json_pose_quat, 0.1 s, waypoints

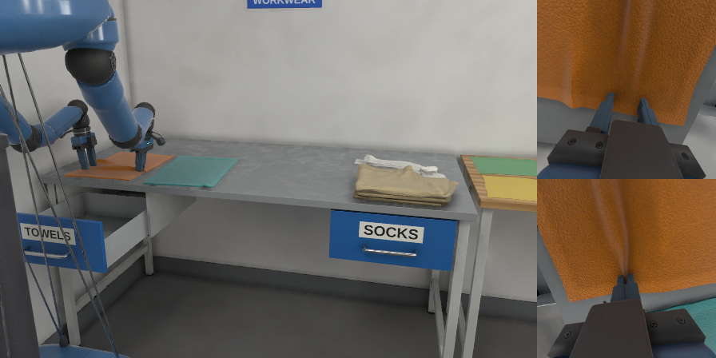R 648 3 797, 1 18 -98, 100 -1 0, 4. L 641 225 797, 0 -11 -99, -100 1 0, 44. Base. Camera -1001 -946 1319, 92 24 -30, 25 -97 0
{"right": {"position": [0.648, 0.003, 0.797], "rotation": [0.060, -0.707, -0.701, -0.064], "gripper": 0.004}, "left": {"position": [0.641, 0.225, 0.797], "rotation": [0.036, 0.703, -0.709, 0.038], "gripper": 0.044}, "base": [0.000, 0.000, 0.000]}

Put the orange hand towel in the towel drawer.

{"right": {"position": [0.649, 0.003, 0.793], "gripper": 0.000}, "left": {"position": [0.642, 0.225, 0.798], "rotation": [0.036, 0.704, -0.708, 0.035]}, "base": [-0.001, 0.000, 0.000]}
